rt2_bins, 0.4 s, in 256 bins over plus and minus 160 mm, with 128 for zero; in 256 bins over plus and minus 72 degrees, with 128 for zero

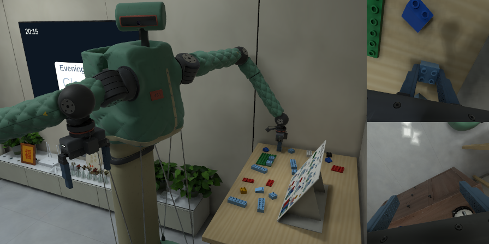R 440 -593 538, 0 0 -100, 0 100 0, 110. L 340 883 18, 0 0 -100, -30 95 0, 31. Base. Camera 1145 -990 970, -62 70 -35, 76 65 -4

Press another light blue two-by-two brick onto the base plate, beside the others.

0 128 128 128 128 128 128 0 127 127 130 129 128 128 255 128 128 128
